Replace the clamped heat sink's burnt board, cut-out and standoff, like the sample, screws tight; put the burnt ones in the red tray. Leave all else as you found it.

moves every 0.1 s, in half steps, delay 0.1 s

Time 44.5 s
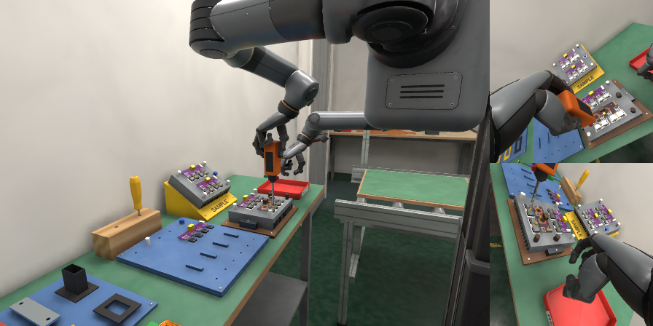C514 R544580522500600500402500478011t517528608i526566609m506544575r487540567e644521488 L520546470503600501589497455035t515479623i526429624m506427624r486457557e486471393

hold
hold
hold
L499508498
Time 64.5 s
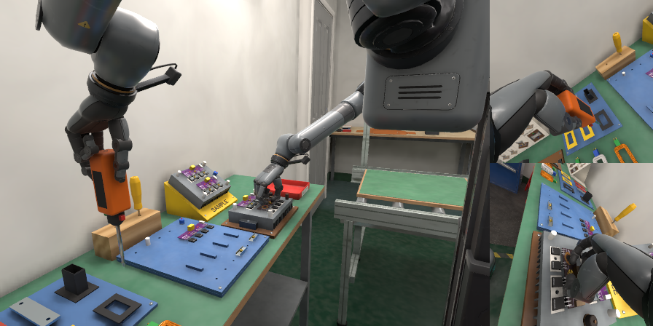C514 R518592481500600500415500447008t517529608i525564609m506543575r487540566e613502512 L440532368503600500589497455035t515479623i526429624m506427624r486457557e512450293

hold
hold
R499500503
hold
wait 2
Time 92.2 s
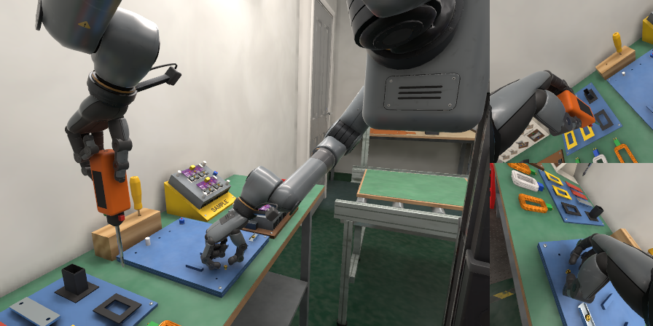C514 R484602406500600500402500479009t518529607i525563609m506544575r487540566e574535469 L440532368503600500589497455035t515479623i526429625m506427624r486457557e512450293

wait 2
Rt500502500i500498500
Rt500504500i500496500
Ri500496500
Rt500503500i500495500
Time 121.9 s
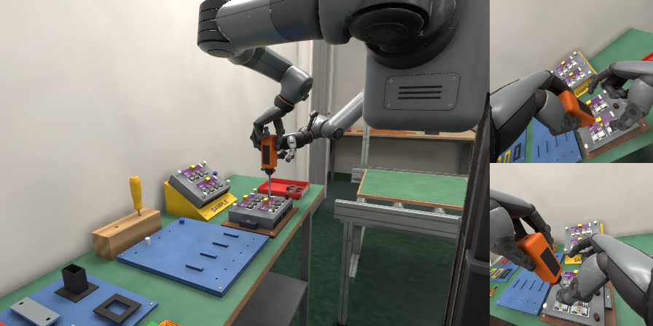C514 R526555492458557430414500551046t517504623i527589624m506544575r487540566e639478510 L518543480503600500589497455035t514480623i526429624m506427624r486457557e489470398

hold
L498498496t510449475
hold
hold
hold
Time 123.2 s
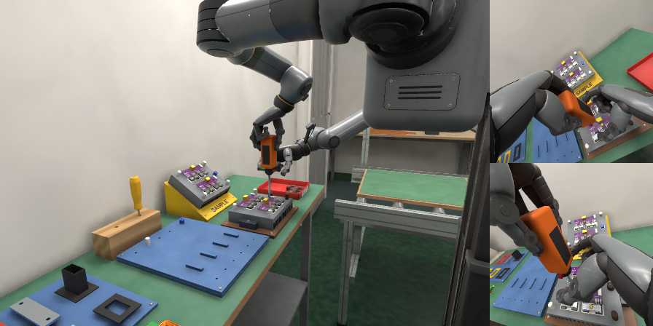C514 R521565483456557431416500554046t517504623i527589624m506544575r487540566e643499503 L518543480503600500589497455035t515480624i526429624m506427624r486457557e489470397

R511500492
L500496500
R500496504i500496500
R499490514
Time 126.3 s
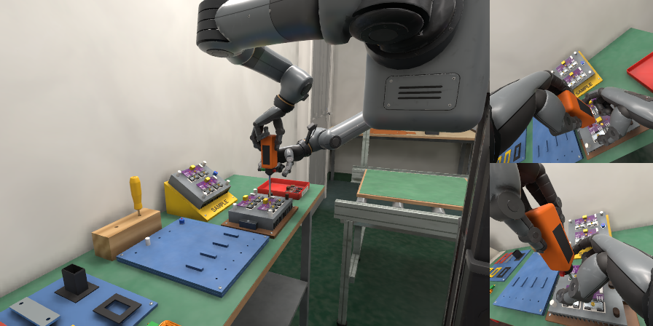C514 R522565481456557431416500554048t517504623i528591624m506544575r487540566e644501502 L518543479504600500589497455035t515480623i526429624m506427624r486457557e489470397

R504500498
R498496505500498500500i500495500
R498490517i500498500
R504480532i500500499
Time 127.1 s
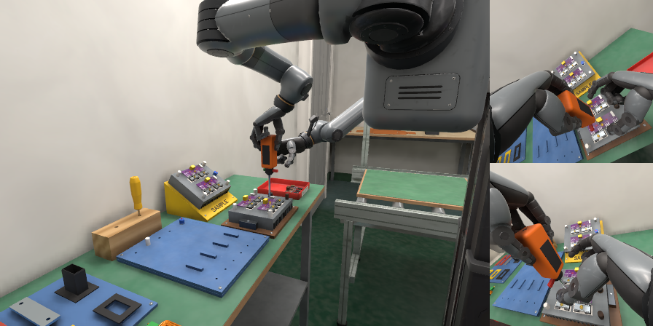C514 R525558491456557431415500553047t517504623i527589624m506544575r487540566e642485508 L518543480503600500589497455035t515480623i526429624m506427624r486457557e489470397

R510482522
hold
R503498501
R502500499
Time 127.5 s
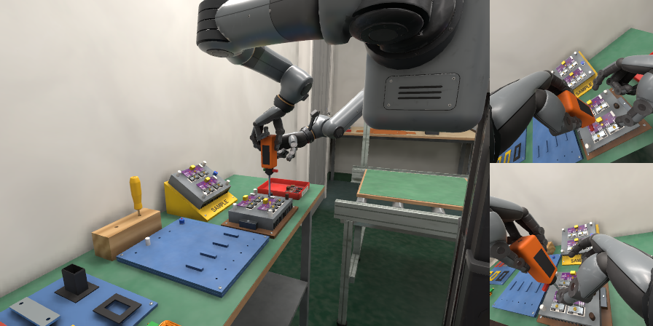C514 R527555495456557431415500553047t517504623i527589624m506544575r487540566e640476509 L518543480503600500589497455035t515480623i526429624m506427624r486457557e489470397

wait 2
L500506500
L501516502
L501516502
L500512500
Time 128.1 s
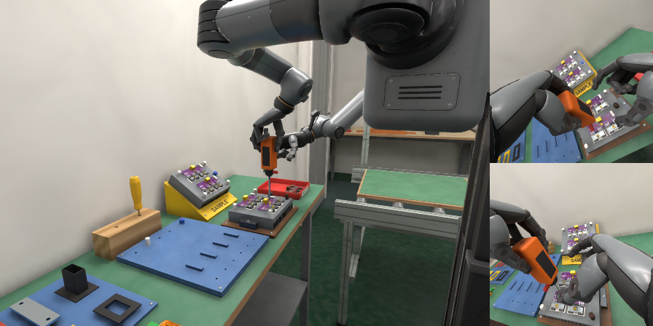C514 R527555495456557431415500553047t517504623i527589624m506544575r487540566e640476509 L518545480503600500589497455035t515480623i526429624m506427624r486457557e489471398

L501514497
L501516497
L500518496
hold
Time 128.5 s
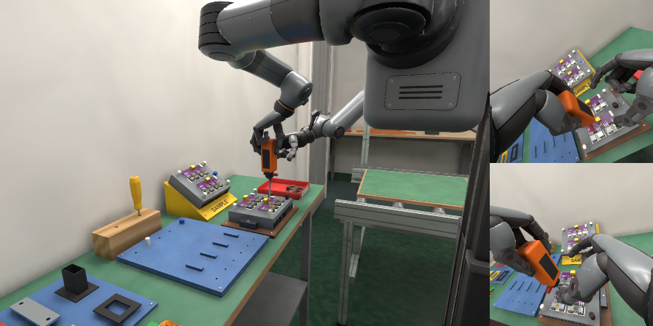C514 R527554495456557431415500553047t517504623i527589624m506544575r487540566e640476509 L518546480503600500589497455035t514480623i526429624m506427624r486457557e490472398

hold
hold
hold
R499502503502498499500
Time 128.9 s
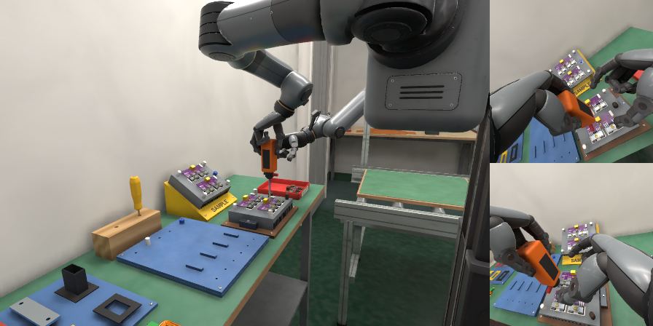C514 R527555495456557431415500553047t517504623i527589624m506544575r487540566e640476509 L518546480503600501589497455035t514480623i526430624m506428624r486457557e490472398

R501504506506496499500 L499518498
R502508512512492498500
R507512517516488496500
R508514523520484496500 L499518498
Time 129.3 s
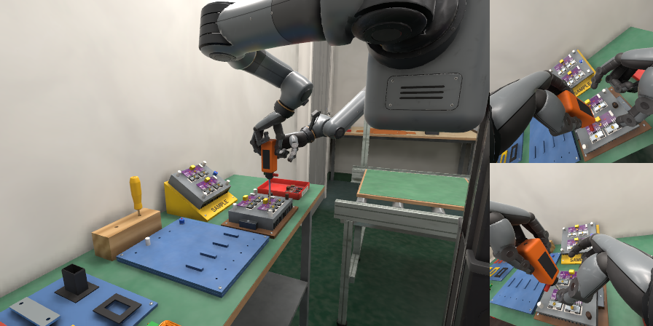C514 R528556496459561432414498551047t517504623i527589624m506544575r487540566e639475510 L518547480503600501589497455035t514480623i526430624m506428624r486457557e490472398

R511518528527480495500
R512522527529478496500 L498518496
R515522528529476496500
R515522528528476494500
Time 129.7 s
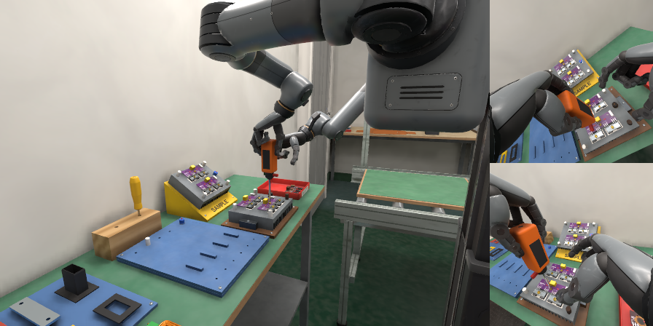C514 R531560502470574440408493537047t517504623i527589624m506544575r487540566e636473511 L518547480503600501589497455035t514480623i526430624m506428624r486457557e490472398

R513522529531478495500 L499518498
R512522527529478496500
R514522526529478496500
R515522528530478493500
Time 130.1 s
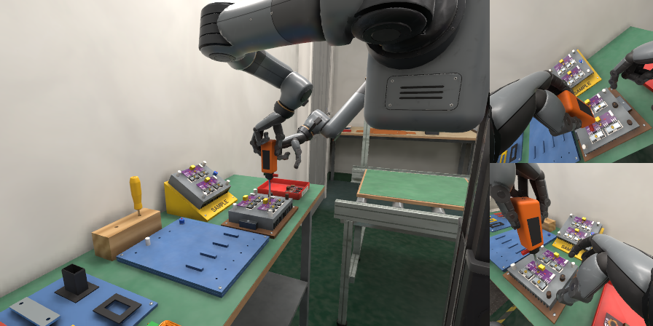C514 R535564508482587454402490519047t517504623i527589624m506544575r487540566e634471512 L518547480503600501589497455035t514480623i526430624m506428624r486457557e490472398

R515522528530476493500 L498518496
R512522527529476496500
R514524526529478496500 L499518498
R514524526529478496500 L499518498
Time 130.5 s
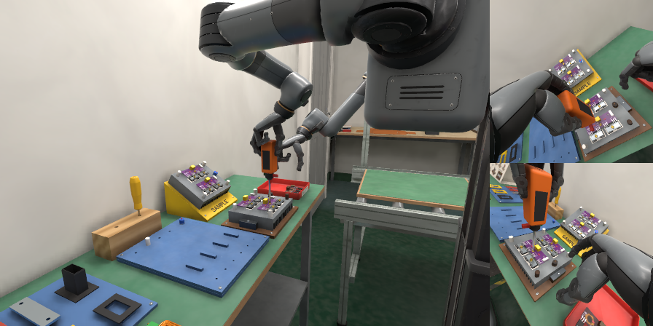C514 R539569514492596473400492500047t517503623i527589624m506544575r487540566e632470513 L518547480503600501589497455035t514480623i526430624m506428624r486457557e490472398

R514522526528480494500
R511520521524482494500
R508514519519486497500 Li498526491m500526490
R507510512512490498500
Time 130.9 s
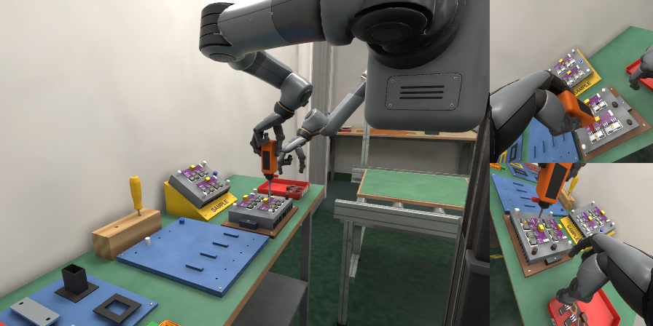C514 R542574520499600493401498484047t517503623i527589624m506544575r487540566e630470514 L518548480503600500589497455035t515480623i526430624m506428624r486457557e490472398

R505508509508494498500
hold
Lt499448475i498529490m500522491
R498502501500500500500
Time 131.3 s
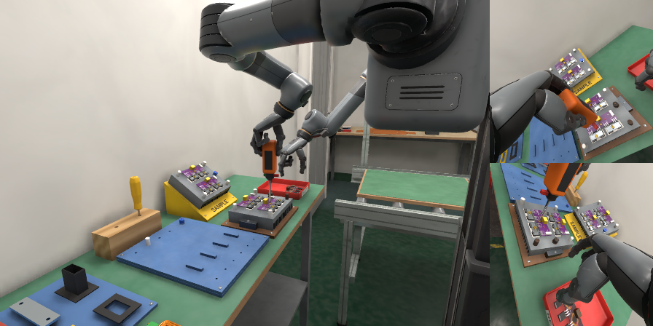C514 R543575522500600500402500479047t517503623i527589624m506544575r487540566e630470514 L518548480503600500590497456034t525480624i526428624m506431624r486457557e490472398

Lt496448474
hold
Lt495448474m500521491
hold
Lt494448474
R497502504
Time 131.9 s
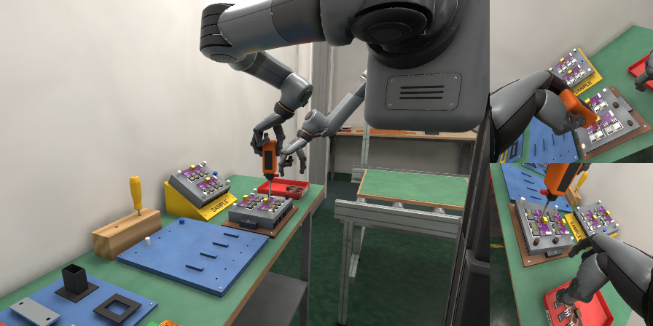C514 R543575522500600500402500479047t517504623i527589624m506544575r487540566e630470514 L518548480503600501590497457034t523480624i526428625m506431624r486457557e490473398

R497502506
hold
Lt494448474
hold
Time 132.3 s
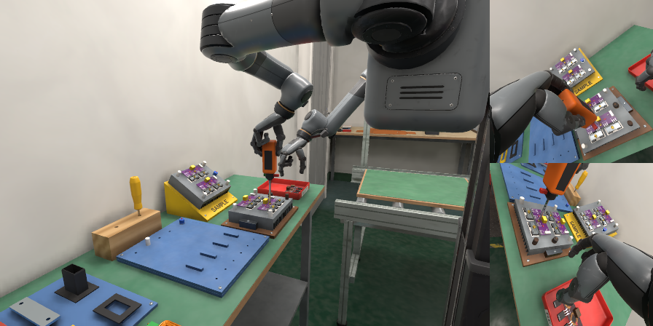C514 R543576523500600500402500479047t517503623i527589624m506544575r487540566e629471514 L518548480503600501590497457034t522480624i526428625m506431624r486457557e490473399

Lt494448474i498528490
L499510498497502499500
L501500497497494499500
L501492497500488500500t495448474m500523490
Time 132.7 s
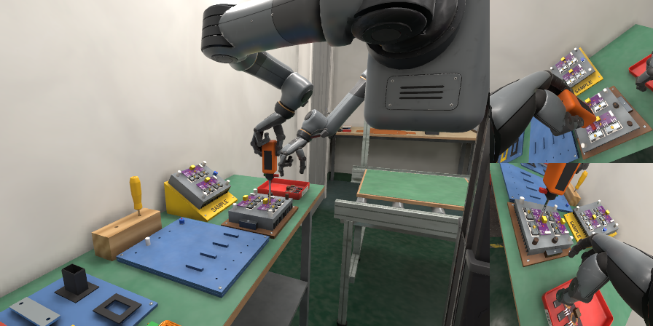C514 R543576523500600500402500479047t517503623i527589624m506544575r487540566e629471514 L518547480504600500592497460035t518480623i526428625m506429624r486457557e490473399

L501486497500484500500
L500482496500482500500t498449475m500525489
L500480496502480499500
L503474496502486499500t511449475m500527488
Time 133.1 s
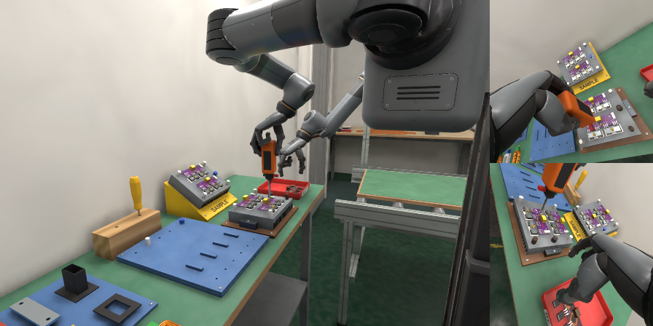C514 R543576523500600500402500479047t517503623i527589624m506544575r487540566e630471514 L518547480503600500597497475035t511479623i526429625m506427625r486457557e493473402

L505468497500498500500
L514464501500512500500
L523484506499520498500
L530496514499526498500e501502502
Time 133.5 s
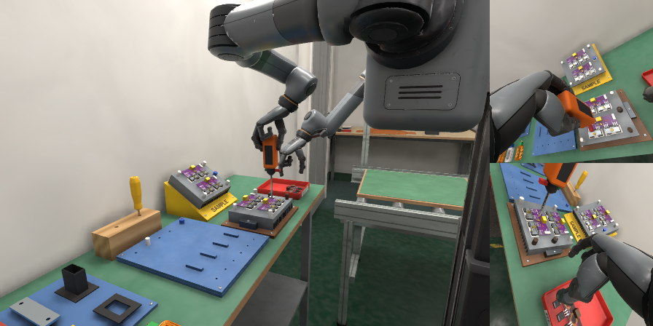C514 R543576523500600500402500479047t517503623i527589624m506544575r487540566e629470514 L520543480503600501597497475035t512479623i526429624m506427625r486457557e494471403

L532500517500528500500e502504504
L528500514500526500500
L521498509500518500500
L513500502500510500500
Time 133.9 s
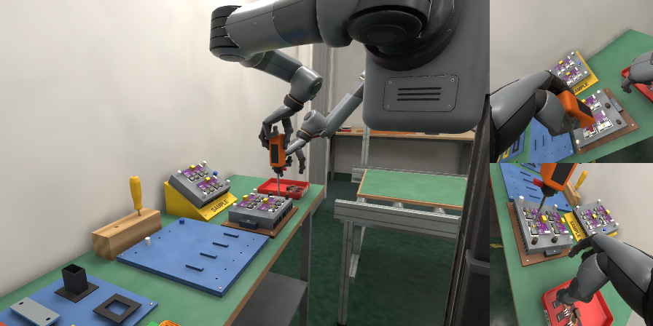C514 R543576523500600500402500479047t517504623i527589624m506544575r487540566e630471514 L526543484503600500590497457035t512479623i526429624m506427625r486457557e494471404

L504504500
L500504500t510449475
L500502500
hold
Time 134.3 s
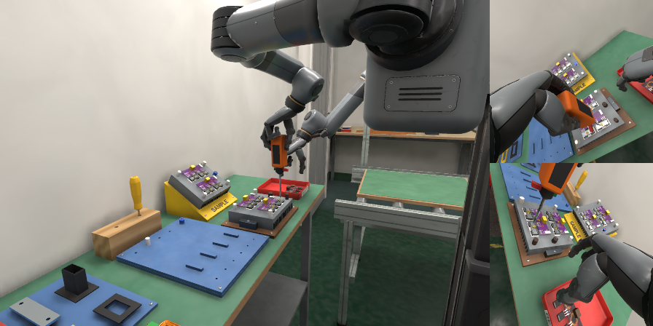C514 R543576523500600500402500479047t517503623i527589624m506544575r487540566e630471514 L527543484503600500589497455035t512479623i526429624m506427625r486457557e495472404

hold
hold
L498502501
L495504503
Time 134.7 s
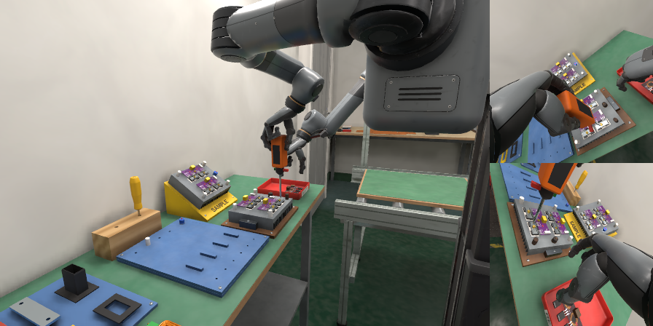C514 R543576523500600500402500479047t517504623i527589624m506544575r487540566e630471514 L527544484503600500589497455035t512479623i526429624m506427625r486457557e495472404

L495502503
hold
L500498500
Lt509449475
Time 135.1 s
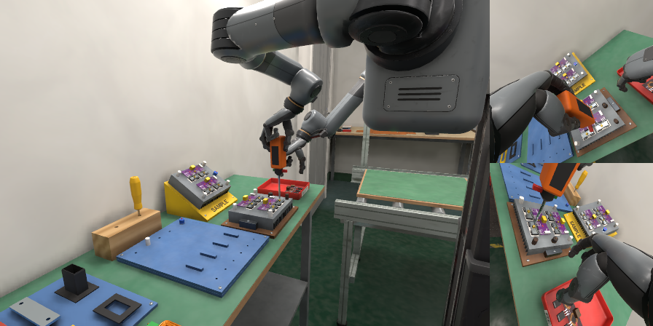C514 R543576523500600500402500479047t517503623i527589624m506544575r487540566e630471514 L526544485503600500589497455035t512479623i526429624m506427625r486457557e495472404

hold
L500506500
L500514500
L499518498
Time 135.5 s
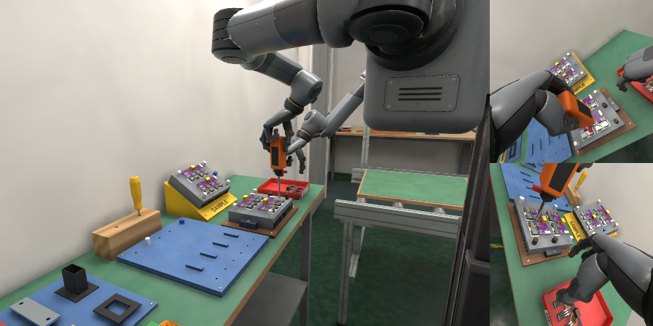C514 R543576523500600500402500479047t517504623i527589624m506544575r487540566e630471514 L526546485503600500589497455035t510479623i526430624m506426625r486457557e495473404

L500522496
L500524496
Lt513449476
hold
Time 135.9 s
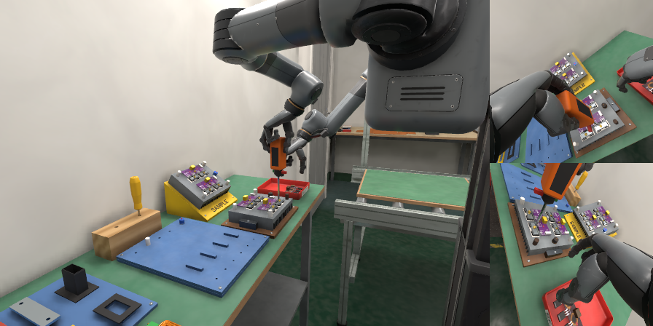C514 R543575522500600500402500479047t517503623i527589624m506544575r487540566e629471514 L526546485503600501589498455035t510479623i526430624m506426624r486457556e495473404

hold
hold
hold
hold
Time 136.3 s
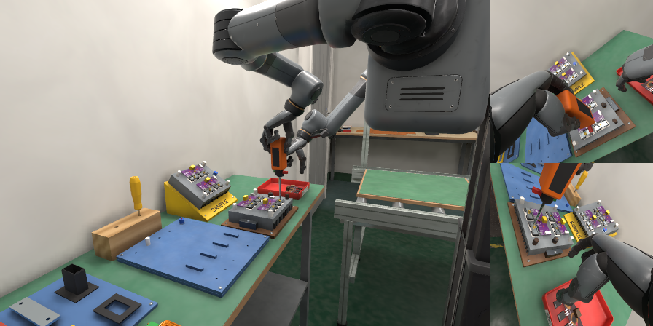C514 R543576522500600500402500479047t517504623i527589624m506544575r487540566e629471514 L526546485504600501589497455035t512479623i526429624m506427624r486457557e495473404

hold
hold
hold
hold
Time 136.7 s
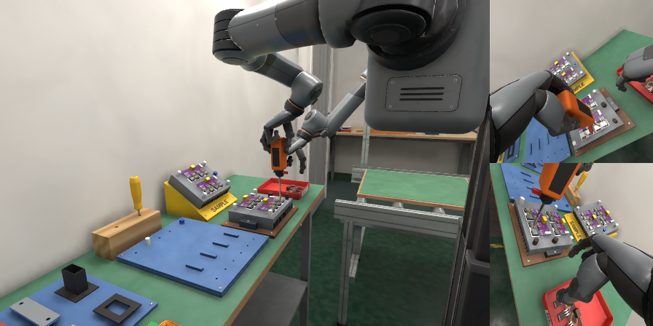C514 R543576522500600500402500479047t517503623i527589624m506544575r487540566e630471514 L527546485504600500589497455035t512479623i526429624m506427624r486457557e495473404

hold
hold
L499506498
L497494499
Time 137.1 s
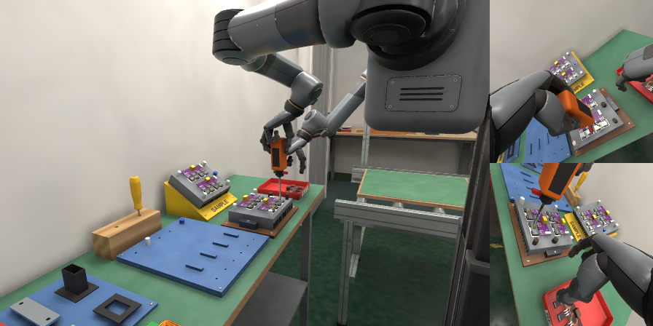C514 R543576522500600500402500479047t517503623i527589624m506544575r487540566e630471514 L526546484504600500589497455035t512479623i526429624m506427624r486457557e495473404

L498488501
L502482499
L504482495502500504500
L506486494
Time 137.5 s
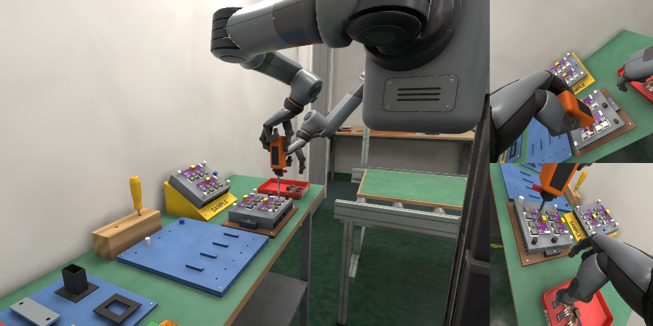C514 R543576523500600500402500479047t517503623i527589624m506544575r487540566e630471514 L526544485503600500589497455035t512479623i526429624m506427624r486457557e495472404

L504496495502500504500
L502504499
L500504500500500500500
hold
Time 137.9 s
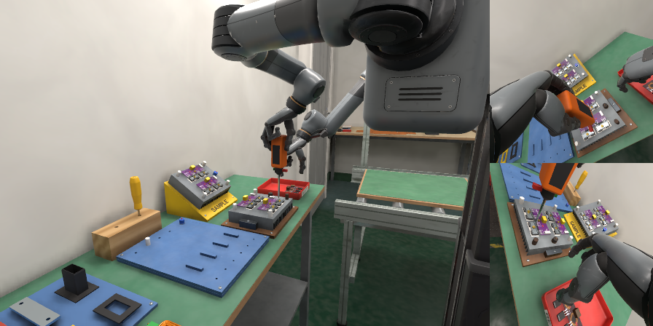C514 R543576523500600500402500479047t517504623i527589624m506544575r487540566e630471514 L527544484501600501589499455035t512479623i526429624m506427624r486457557e495471404

hold
hold
L502502499
L504508500
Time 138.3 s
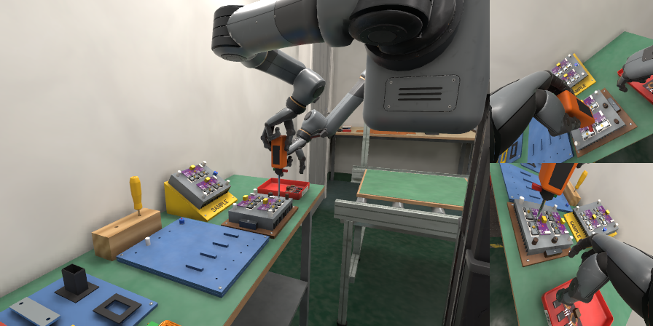C514 R543576523500600500402500479047t517503623i527589624m506544575r487540566e630471514 L527544484501600501589499455035t512479623i526429624m506427624r486457557e495471404

L503510501
L500510500
L501514497
L500518496
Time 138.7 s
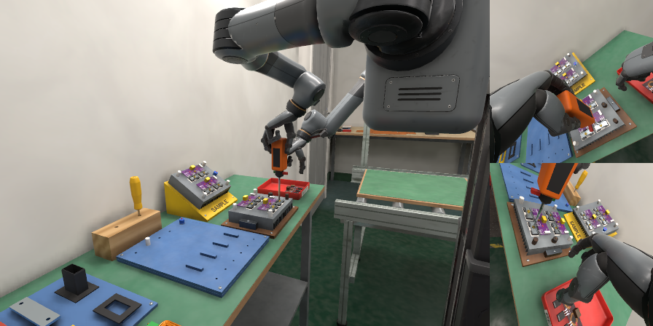C514 R543576523500600500402500479047t517504623i527589624m506544575r487540566e630471514 L527547484501600501589499455035t512479623i526429624m506427624r486457557e496472405

hold
hold
hold
hold
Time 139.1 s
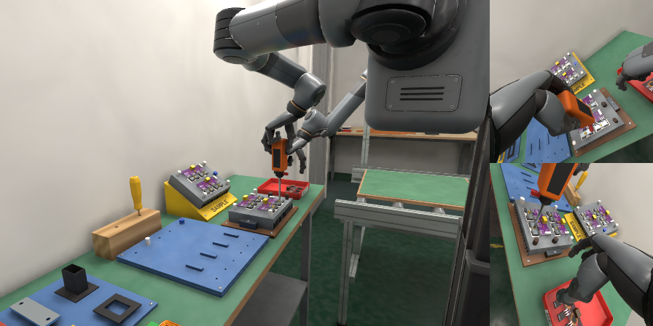C514 R543576522500600500402500479047t517503623i527589624m506544575r487540566e630471514 L527547484501600502589499455035t512479623i526429624m506427624r486457557e496473405

hold
L499514498
Rt500498501i500503501m500500506
Rt500493501i501509501m500507525
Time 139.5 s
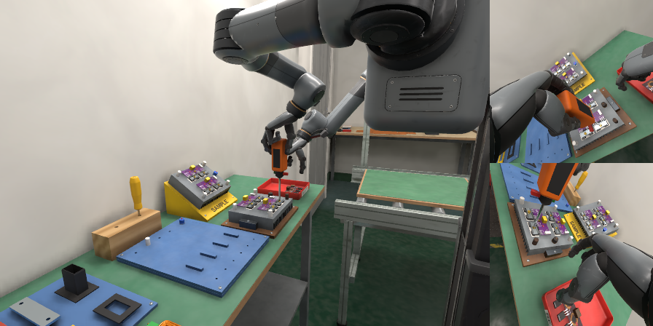C514 R543576522500600500402500479047t517503623i527589624m506544575r487540566e630471514 L527547484501600501589499455035t512479623i526429624m506427624r486457557e496473405

Rt500488500i501512500m500525542
Rt500487499i501510500m500557540
Ri501508499
Rm500532504
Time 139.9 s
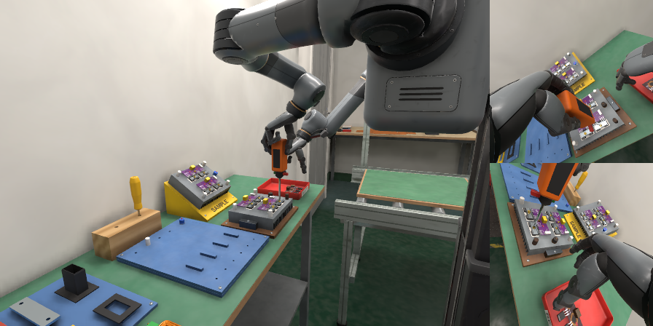C514 R543576523500600500402500479088t516489623i529603624m506584624r487540566e630471514 L527547484502600501589499455035t512479623i526429624m506427624r486457557e496473405

Rm500514499
hold
Rm500504500
L500512500
